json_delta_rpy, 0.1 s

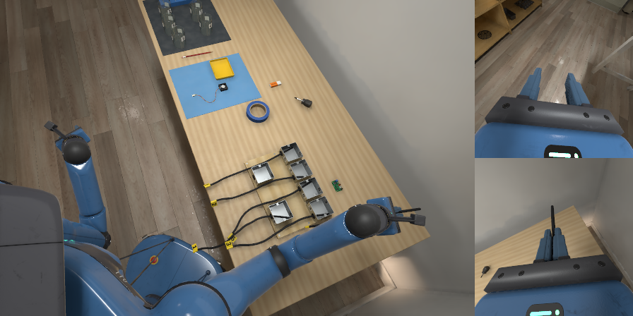R 531 -620 330, 53 -63 -57, -82 -54 -16, 7. L 378 506 162, 35 74 -57, 91 -42 0, 48. Base. Camera 172 -225 1048, 40 12 -91, 41 -91 6

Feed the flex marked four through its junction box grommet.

{"right": {"position": {"x": -1.8, "y": 0.7, "z": 5.0}, "rotation": {"roll": 0.0, "pitch": -0.1, "yaw": -0.2}, "grip": 0.00}}
